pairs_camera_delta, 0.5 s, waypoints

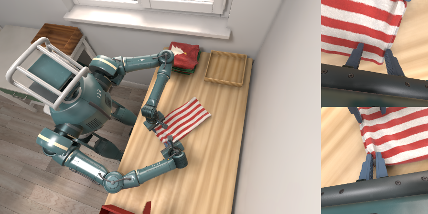R 39 208 1039, -24 -16 96, 83 -54 13, 8. L -13 121 1088, 21 47 86, -78 61 -15, 47. Base. Camera 1045, -14 -42 -89

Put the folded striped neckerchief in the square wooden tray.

R: position x=+0 y=+0 z=+0 grip=-3 | L: position x=+1 y=+3 z=+6 rotation rx=+0.0 ry=+0.1 rz=+0.0 | base forward=+0 left=+0 turn_left=+0.0
